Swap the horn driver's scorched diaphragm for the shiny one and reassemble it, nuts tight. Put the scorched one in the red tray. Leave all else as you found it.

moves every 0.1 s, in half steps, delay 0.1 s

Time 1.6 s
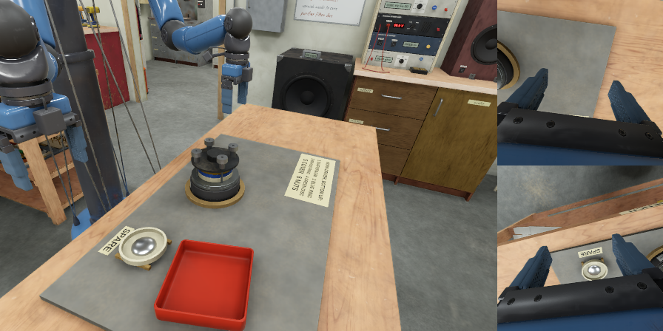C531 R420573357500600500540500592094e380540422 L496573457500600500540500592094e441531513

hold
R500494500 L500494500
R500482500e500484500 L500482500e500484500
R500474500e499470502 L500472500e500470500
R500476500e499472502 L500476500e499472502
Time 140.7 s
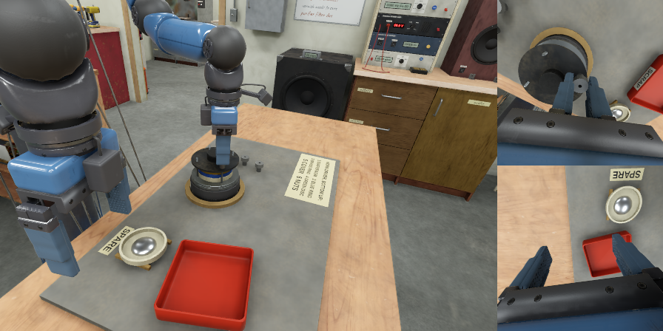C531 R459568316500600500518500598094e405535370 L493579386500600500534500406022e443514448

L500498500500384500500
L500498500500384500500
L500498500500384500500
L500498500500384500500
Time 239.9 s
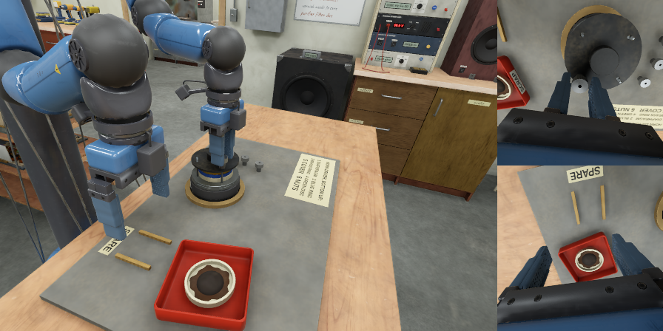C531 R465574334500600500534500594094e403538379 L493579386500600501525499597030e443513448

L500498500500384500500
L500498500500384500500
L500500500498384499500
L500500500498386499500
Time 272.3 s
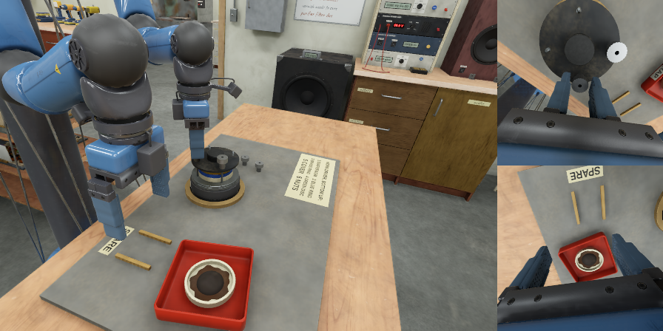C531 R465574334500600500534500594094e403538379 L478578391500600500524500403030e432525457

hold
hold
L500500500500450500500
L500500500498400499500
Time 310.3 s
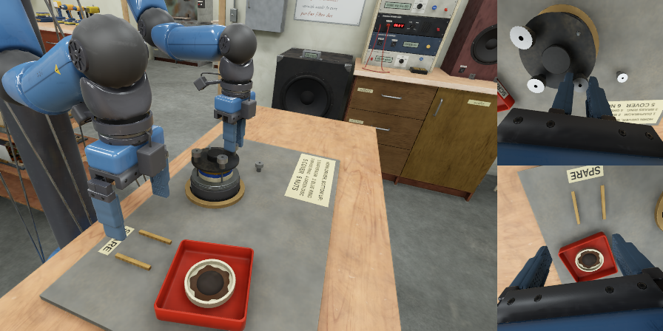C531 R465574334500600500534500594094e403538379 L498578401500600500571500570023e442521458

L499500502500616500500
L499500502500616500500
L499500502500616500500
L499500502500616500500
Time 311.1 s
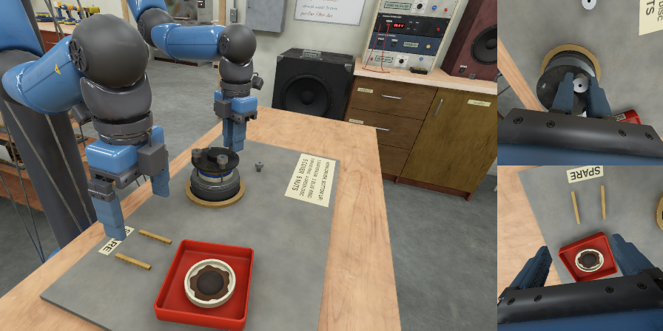C531 R465574334500600500534500594094e403538379 L498578401500600500554500416023e442521458

L499500502500522500500
hold
L500500500500500500500
hold
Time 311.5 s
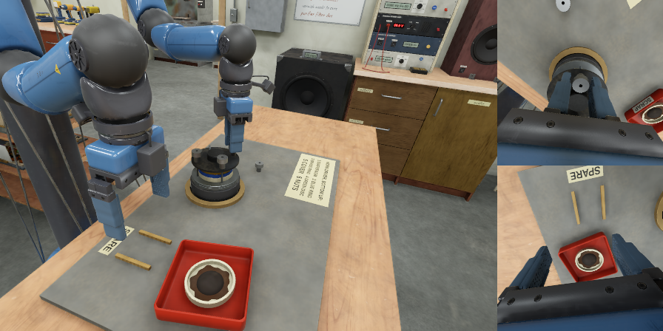C531 R465574334500600500533500594094e403538379 L498579401500600500537500407030e442521459

hold
L500498500
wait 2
L500500500500450500500
L500500500500400500500
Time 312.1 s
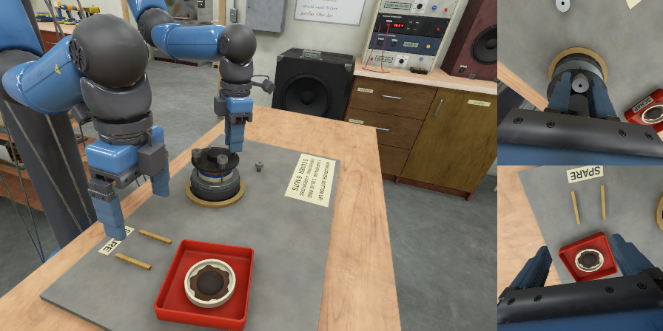C531 R465574334500600500534500594094e403538379 L498579401500600500551500414030e442521458

L500498500500386500500
L500498500500384500500
L500500500500384500500
L500500500500384500500
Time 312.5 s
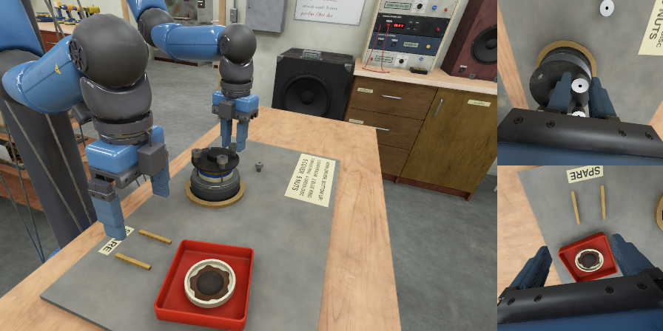C531 R465574334500600500534500594094e403538379 L498578401500600500597500474030e442521458

L500500500500384500500
L499498502500384500500
L499498502500384500500
L498500499500384500500
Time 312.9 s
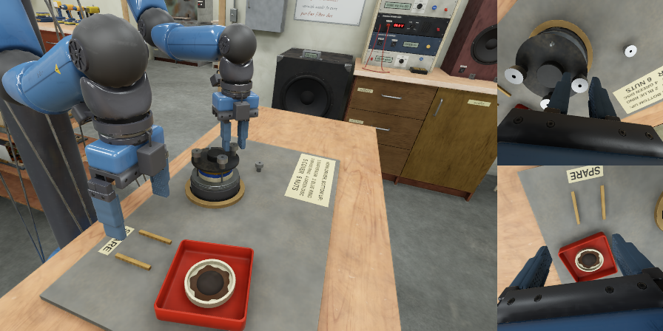C531 R465574334500600500534500594094e403538379 L498578401500600500581500559030e442521458

L498500499500384500500
L500500500500384500500
L500500500498384499500
L500498500498384499500
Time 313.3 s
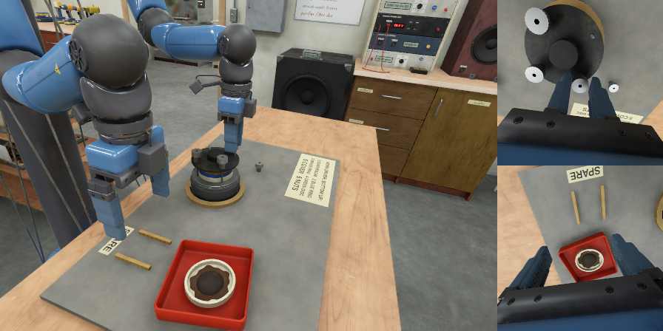C531 R465574334500600500534500594094e403538379 L498579401500600500504500600030e442521458

L500498500499384502500
L500500500499384502500
L499500502500384500500
L499500502500384500500
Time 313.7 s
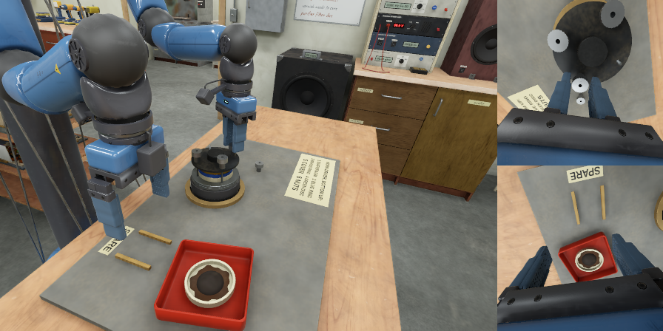C531 R465574334500600500534500594094e403538379 L498579401500600500425500566030e442521458

L500500500500384500500
L500500500500384500500
L500498500500384500500
L500498500500392500470
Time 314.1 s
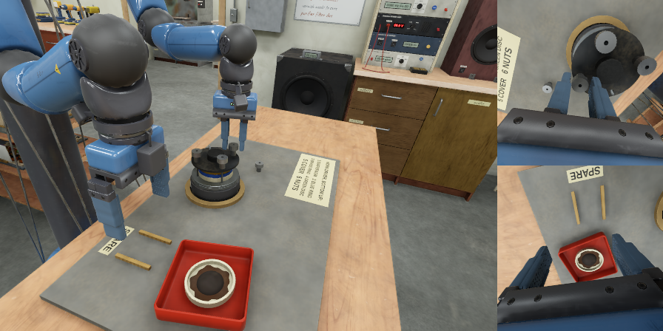C531 R465574334500600500534500594094e403538379 L498578401500600500402500482030e442521458

L500500500500434500500
L500500500500478500500
hold
L500500500500508500500
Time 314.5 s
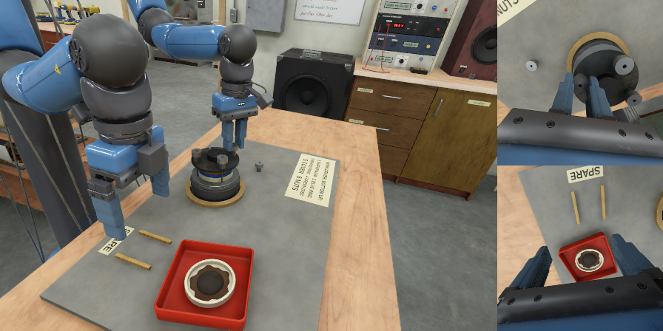C531 R465574334500600500534500594094e403538379 L498578401500600500417500445022e442521458

L500500500500550500500
L500500500500594500500
L500500500500612500500
L500500500500616500500
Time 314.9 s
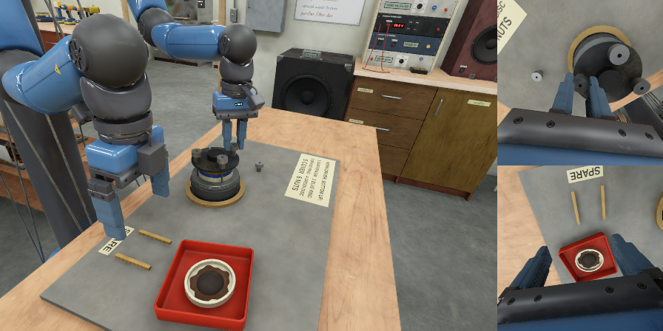C531 R465574334500600500534500594094e403538379 L498578401500600500401500490022e442521458

L500500500500618500500
L500500500500616500500
L500500500500616500500
L500500500500616500500
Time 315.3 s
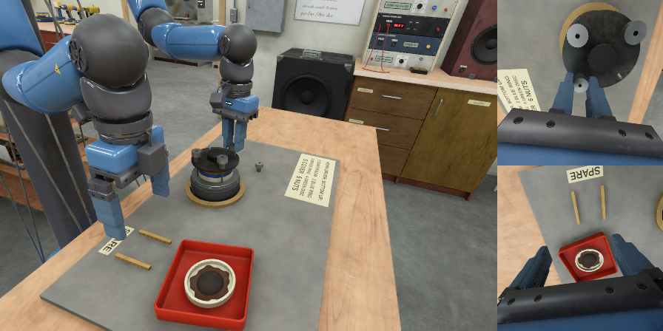C531 R465574334500600500534500594094e403538379 L498578401500600500430500571022e442521458

L500500500500616500500
L500500500500616500500
L500500500500616500500
L500500500500616500500
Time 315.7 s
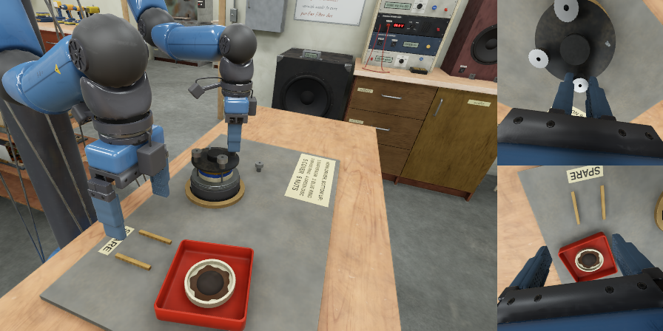C531 R465574334500600500534500594094e403538379 L498578401500600500512500599022e442521458

L499500502500616500500
L499500502500616500500
L499500502500616500500
L500500500500616500500
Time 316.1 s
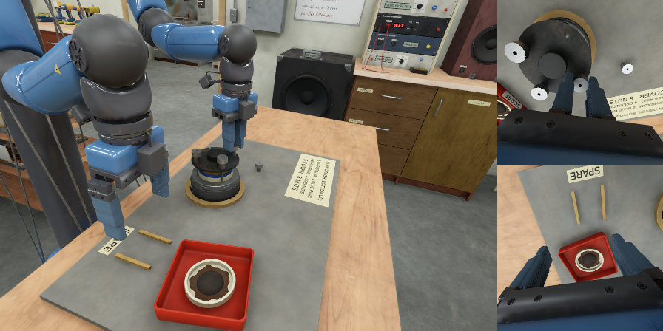C531 R465574334500600500534500594094e403538379 L498579401500600500585500553022e442521458

L500500500500616500500
L500500500500616500500
L500500500500616500500
L499500502500616500500
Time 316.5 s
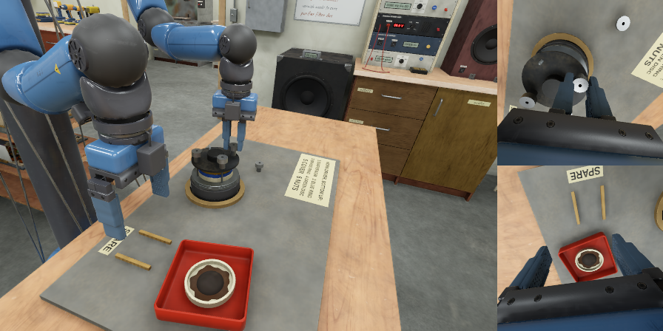C531 R465574334500600500534500594094e403538379 L498579401500600500594500467022e442521458

L499500502500616500500
L500500500500608500510
L500500500500566500508
L500500500500522500500
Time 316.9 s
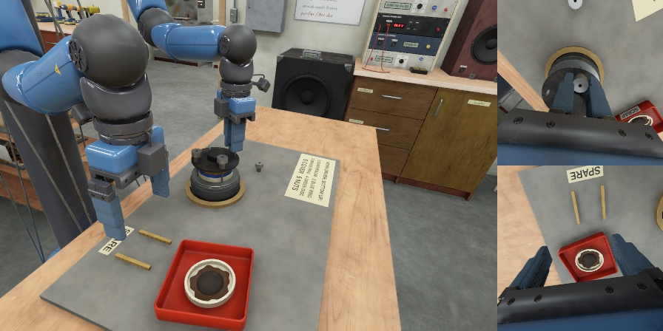C531 R465574334500600500534500594094e403538379 L498579401500600500541500409022e442521458

L500500500500504500500
hold
hold
hold
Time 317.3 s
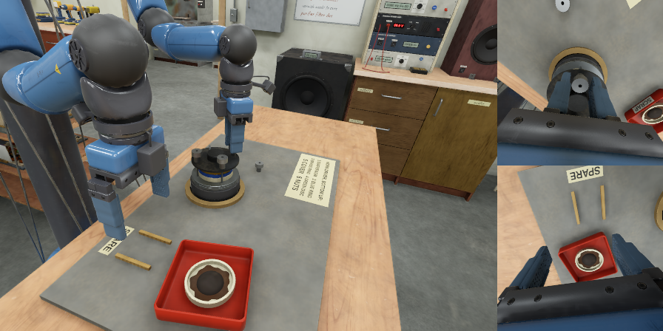C531 R465574334500600500534500594094e403538379 L498579401500600500536500407030e442521458

hold
L499498502500450500500
L499498502500400500500
L500500500500386500500
L500500500500384500500
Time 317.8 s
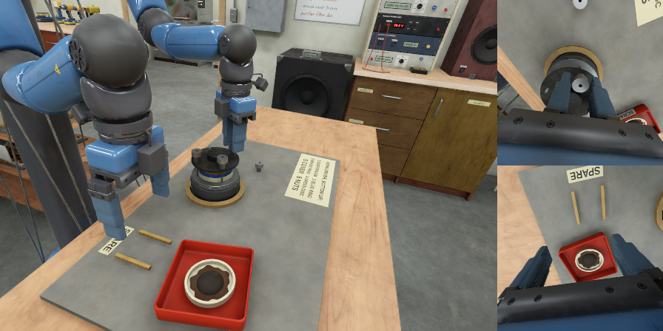C531 R465574334500600500534500594094e403538379 L498578401500600500576500435030e442521458

L500500500500384500500
L500500500500384500500
L500500500500384500500
L500498500500384500500
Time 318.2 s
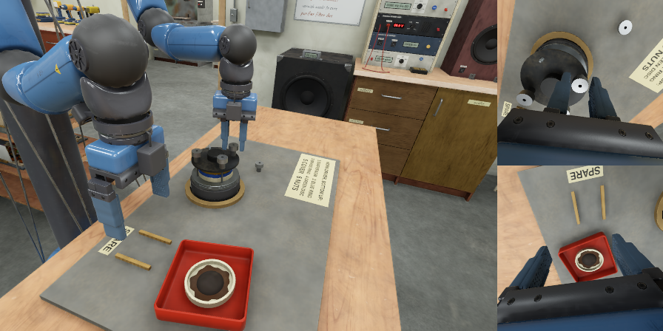C531 R465574334500600500534500594094e403538379 L498579401500600500598500518030e442521458

L500498500500384500500
L500500500500384500500
L497500501500384500500
L500498500500384500500
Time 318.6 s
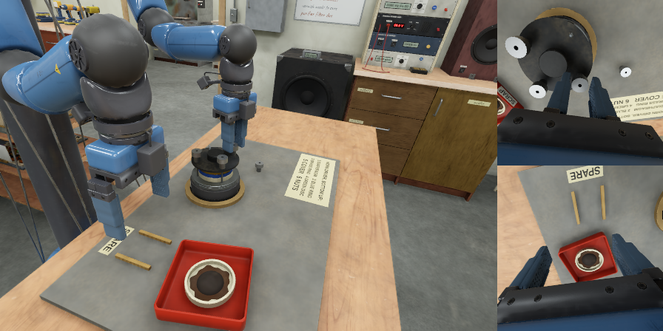C531 R465574334500600500534500594094e403538379 L498579401500600500547500588030e442521458

L500498500500384500500
L500500500498384499500
L499500502498384499500
L499500502500384500500
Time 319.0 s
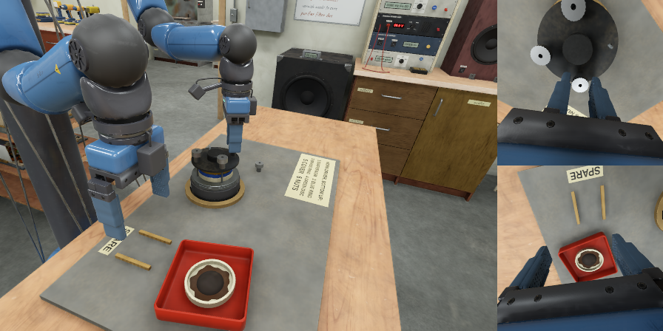C531 R465574334500600500534500594094e403538379 L498579401500600500461500592030e442521459

L500500500500384500500
L500500500500384500500
L500498500500384500500
L500498500500384500500
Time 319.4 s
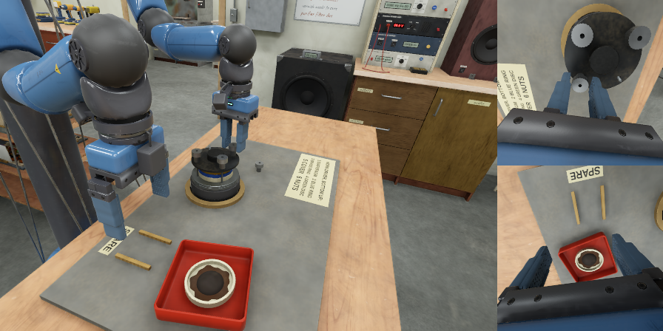C531 R465574334500600500534500594094e403538379 L498579401500600500404500527030e442521458

L498500499500384500500
L498500499500392500469
L500498500498434499500
L499498502498478499500
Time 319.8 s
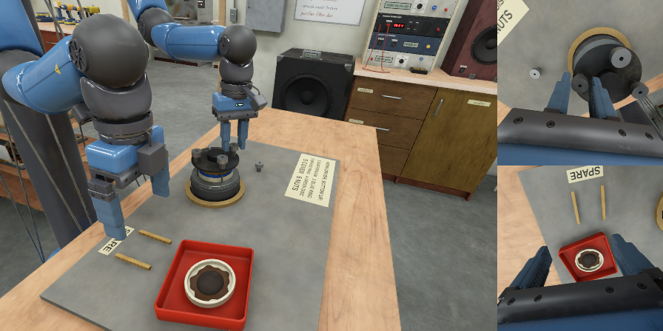C531 R465574334500600500534500594094e403538379 L498579401500600500414500448030e442521458

L499500502
hold
hold
L500500500500508500500
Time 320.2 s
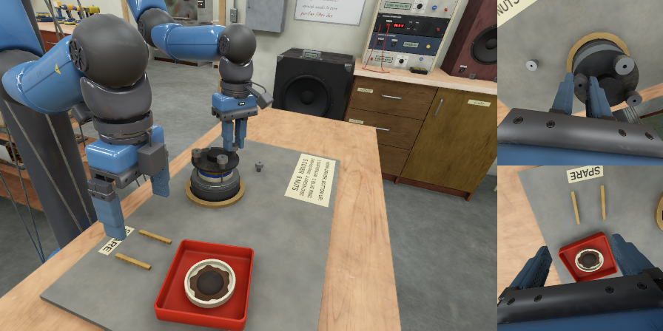C531 R465574334500600500534500594094e403538379 L498578401500600500417500445022e442521459

L500500500500550500500
L500500500500594500500
L500500500500612500500
L500500500500616500500
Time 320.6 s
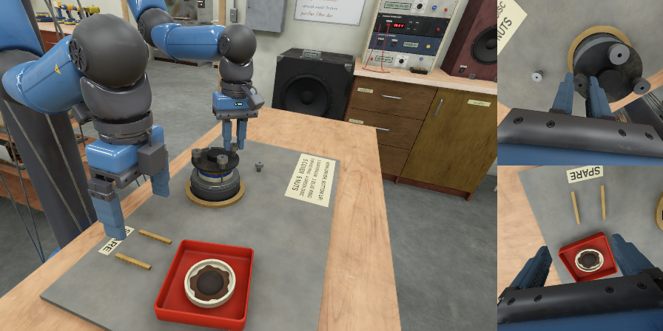C531 R465574334500600500534500594094e403538379 L498578401500600500401500490022e442521459

L500500500500616500500
L500500500501616498500
L500500500501616498500
L500500500500616500500
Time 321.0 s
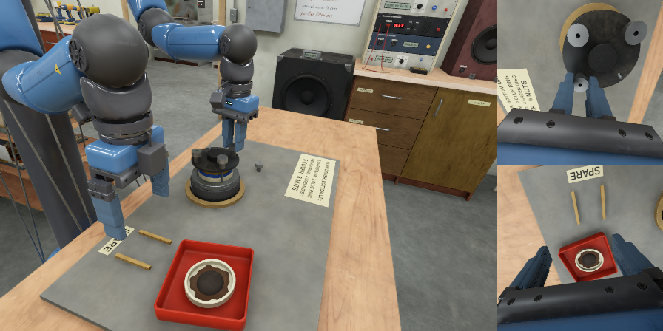C531 R465574334500600500534500594094e403538379 L498578401500600500430500571022e442521458

L500500500500616500500
L499500502500616500500
L499500502500616500500
L499500502500616500500
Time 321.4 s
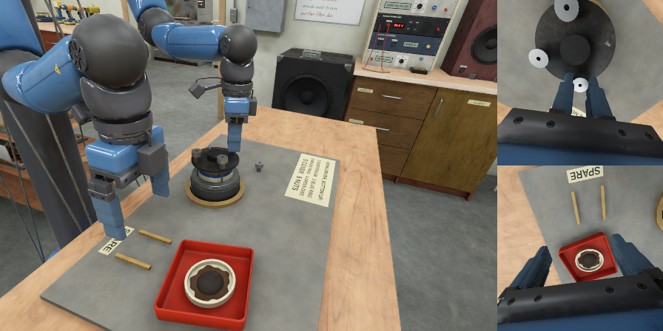C531 R465574334500600500534500594094e403538379 L498579401500600500512500599022e442521458

L499500502498616499500
L499500502498616499500
L499500502500618500500
L499500502500616500500
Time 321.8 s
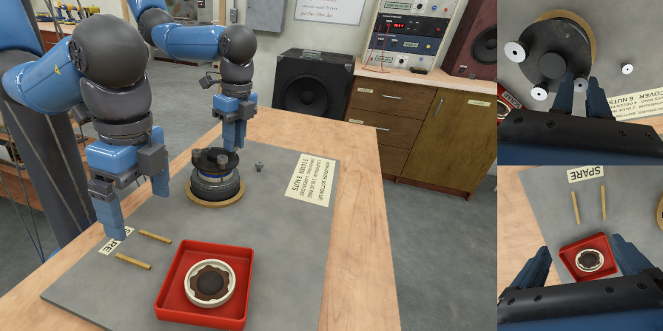C531 R465574334500600500534500594094e403538379 L498579401500600500585500553022e442521458

L499500502500616500500
L499500502500616500500
L499500502500616500500
L499500502500616500500
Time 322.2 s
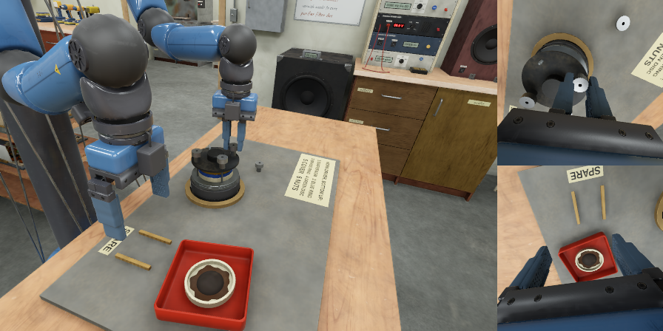C531 R465574334500600500534500594094e403538379 L498579401500600500594500467022e442521458

L499500502500616500500
L499500502500608500510
L499500502500566500508
L499500502500522500500
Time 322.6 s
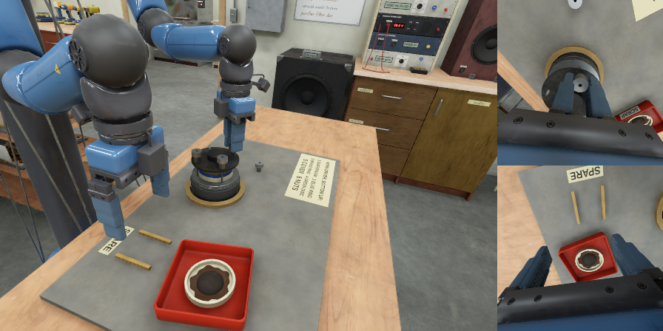C531 R465574334500600500534500594094e403538379 L498579401500600500541500409025e442521459

L500500500500504500500
hold
hold
hold
hold
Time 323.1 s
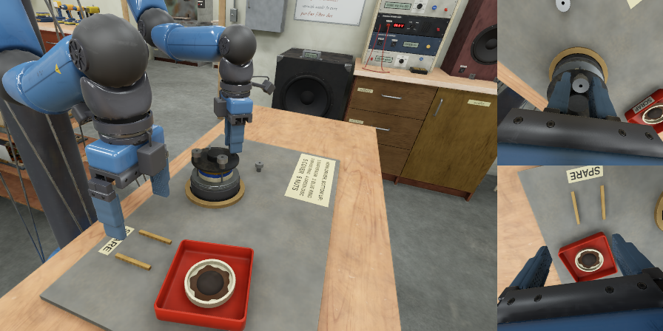C531 R465574334500600500534500594094e403538379 L498579401500600500536500407030e442521458

L500498500500450500500
L500498500500400500500
L500500500500386500500
L500500500500384500500
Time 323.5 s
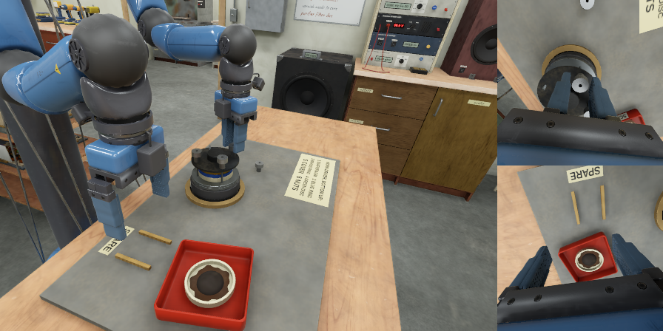C531 R465574334500600500534500594094e403538379 L498579401500600500583500444030e442521458

L500498500500384500500
L500498500500384500500
L500500500500384500500
L500500500500384500500
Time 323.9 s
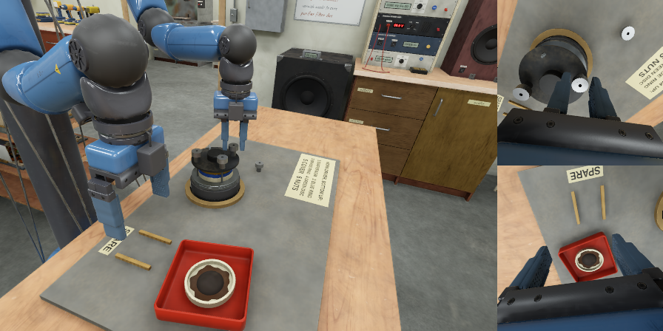C531 R465574334500600500534500594094e403538379 L498579401500600500596500529030e442521458

L500500500500384500500
L499500502500384500500
L499498502500384500500
L500498500500384500500
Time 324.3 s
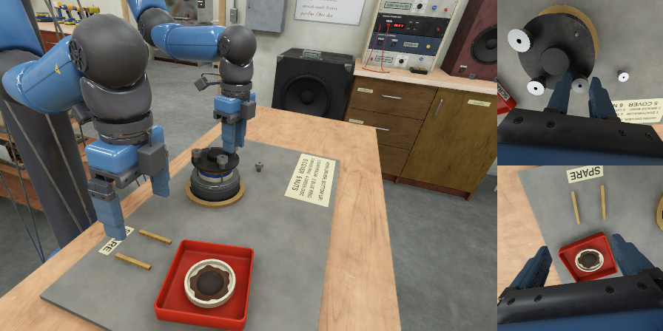C531 R465574334500600500534500594094e403538379 L498579401500600500537500593030e442521458

L500500500500384500500
L500500500500384500500
L500500500498384499500
L500498500498384499500
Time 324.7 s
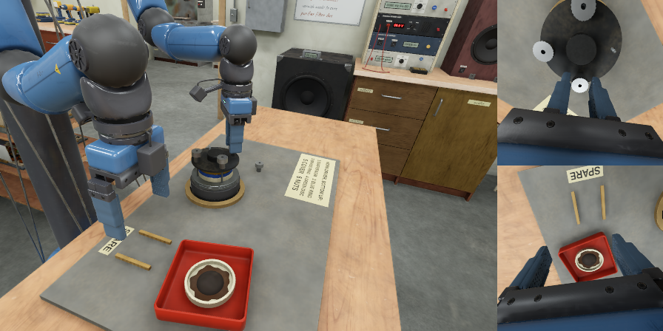C531 R465574334500600500534500594094e403538379 L498579401500600500451500587030e442521458

L500498500500384500500
L500500500500384500500
L498500499500384500500
L497500501500384500500
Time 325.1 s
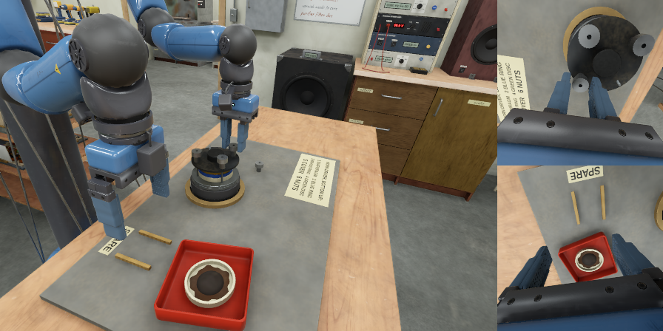C531 R465574334500600500534500594094e403538379 L498579401500600500401500516030e442521458

L500500500500384500500
L500500500500392500469
L500498500500434500500
L499498502500478500500
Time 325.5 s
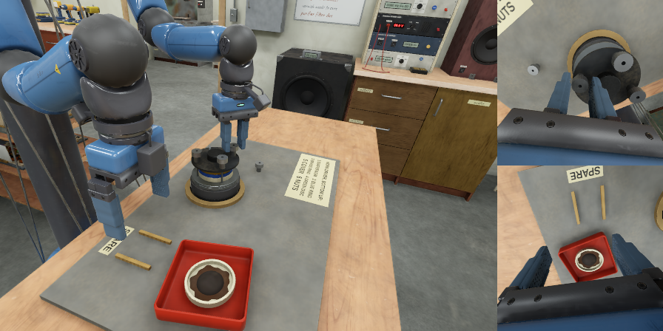C531 R465574334500600500534500594094e403538379 L498579401500600500416500446030e442521458

hold
L500500500
hold
L500500500500508500500
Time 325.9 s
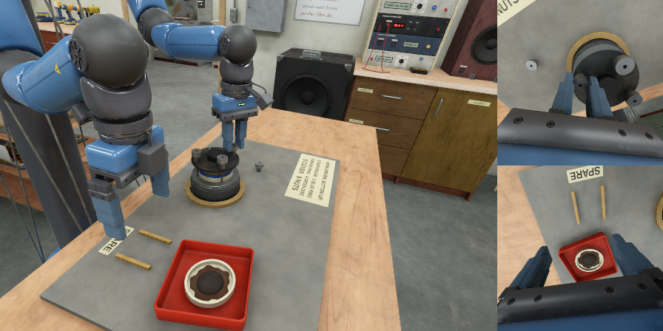C531 R465574334500600500534500594094e403538379 L498579401500600500416500446023e442521458

L500500500500550500500
L500500500500594500500
L500500500500612500500
L500500500500616500500
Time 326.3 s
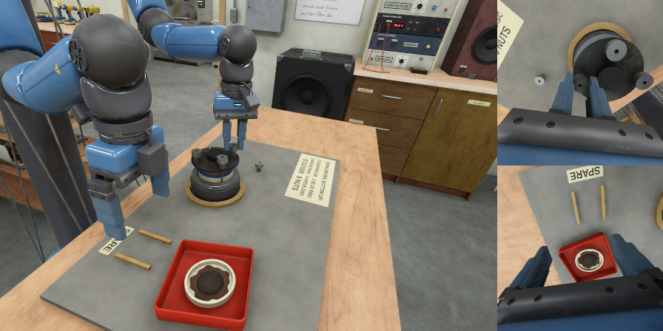C531 R465574334500600500534500594094e403538379 L498579401500600500400500501023e442521458

L500500500500616500500
L500500500500616500500
L500500500500616500500
L500500500500616500500
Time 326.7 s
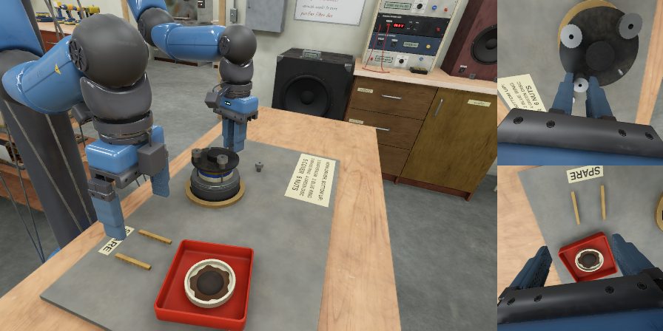C531 R465574334500600500534500594094e403538379 L498579401500600500438500579023e442521458

L500500500500616500500
L500500500500616500500
L500500500500616500500
L500500500500616500500
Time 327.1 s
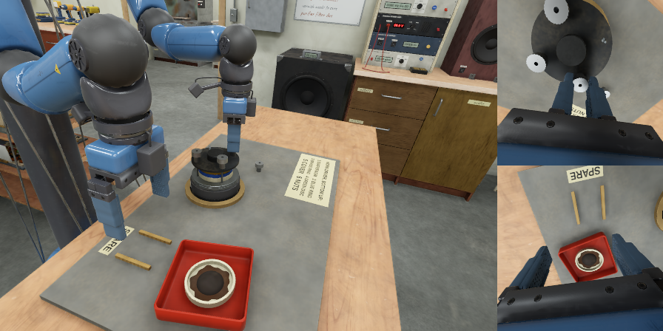C531 R465574334500600500534500594094e403538379 L498579401500600500523500597023e442521458

L500500500500616500500
L499500502500616500500
L499500502500616500500
L499500502500616500500
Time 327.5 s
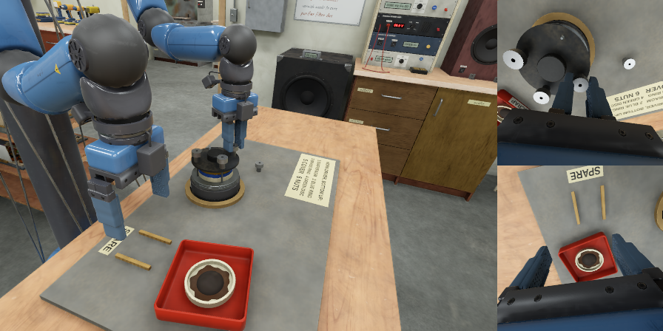C531 R465574334500600500534500594094e403538379 L498579401500600500595500533023e442521458

L499500502500616500500
L499500502500616500500
L500500500500616500500
L500500500500616500500
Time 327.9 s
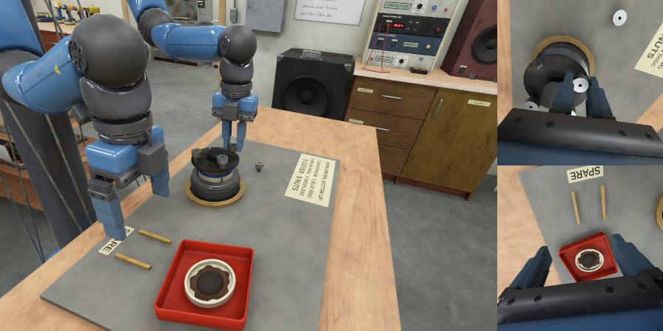C531 R465574334500600500534500594094e403538379 L498579401500600500585500447023e442521458

L500500500500616500500
L500500500500616500500
L500500500500614500500
L500500500500606500500
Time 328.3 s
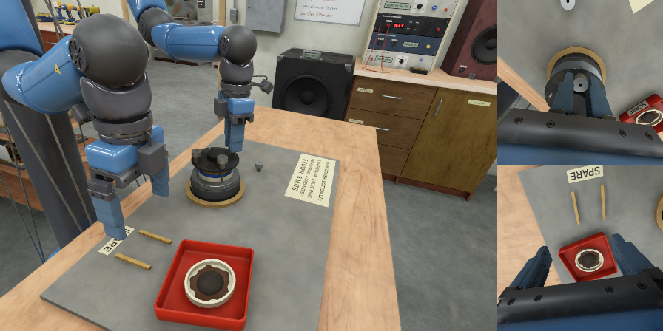C531 R465574334500600500533500594094e403538379 L498579401500600500524500403023e442521458

L500500500500568500500
L500500500500526500500
L500500500500508500500
hold
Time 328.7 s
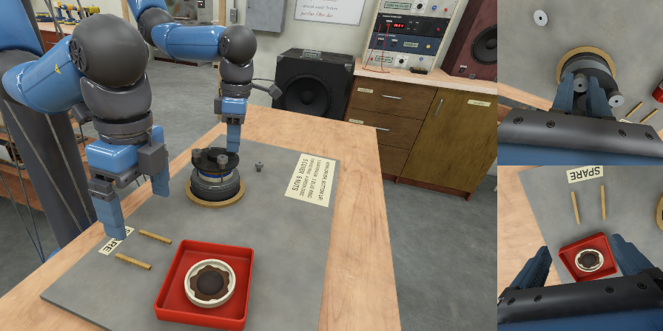C531 R465574334500600500534500594094e403538379 L498579401500600500494500400023e442521458

hold
hold
L500500500500502500512
hold
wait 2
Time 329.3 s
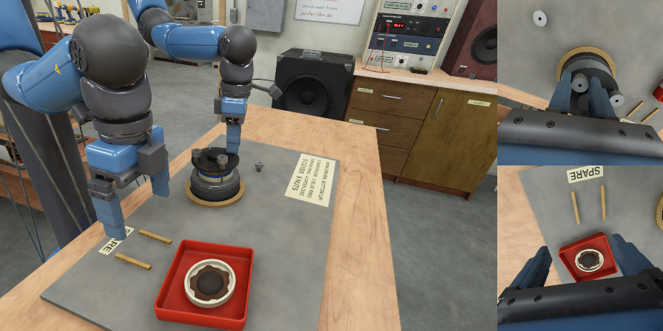C531 R465574334500600500534500594094e403538379 L498579401500600500493500400035e442521458

L500496500
L500488500
L501478503500496500500
L509470512500480500500
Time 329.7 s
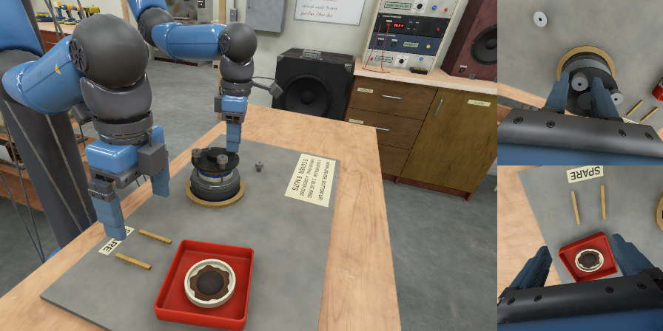C531 R465574334500600500534500594094e403538379 L499575402500600500496500400035e442521458

L520468521500460500500
L529480533500432500500
L536494542500408500503
L540502543500398500500
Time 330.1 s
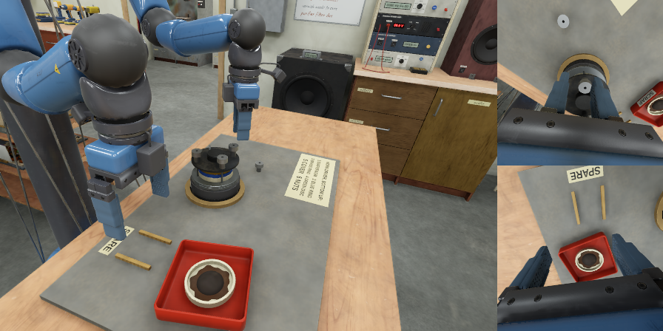C531 R465574334500600500534500594094e403538379 L506572409500600500551500414035e445521461

L540504543500398500500
L538510543500398500500
L537520540500396500500
L529534533500396500500
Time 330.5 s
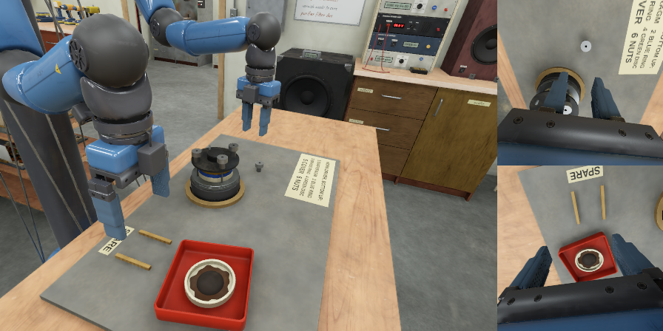C531 R465574334500600500534500594094e403538379 L513575418500600500594500467038e449521465

L522544526500396500500
L513552517500398500500
L508556509500398500500
L502556504500396500500
